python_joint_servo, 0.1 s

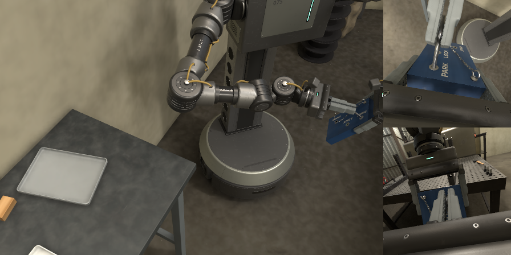R joints 79 39 -97 123 14 -30 -105, 563 -3 239, 60 80 -3, 80 -60 -1, 5. L joints 113 8 -116 69 -62 53 -146, 569 43 194, -28 -35 -89, -81 59 2, 100. Torso joints 701. Camera 1132 -673 1047, -61 18 -77, 29 96 0
right.servo_j([1.380, 0.675, -1.695, 2.140, 0.244, -0.517, -1.839])
right.gripper.move(0.005)
left.servo_j([1.979, 0.137, -2.019, 1.209, -1.078, 0.932, -2.545])
left.gripper.move(0.100)
torso.move(0.701)

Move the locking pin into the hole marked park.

right.servo_j([1.368, 0.649, -1.696, 2.115, 0.248, -0.521, -1.848])
right.gripper.move(0.000)
left.servo_j([1.986, 0.140, -2.007, 1.217, -1.074, 0.943, -2.547])
left.gripper.move(0.090)
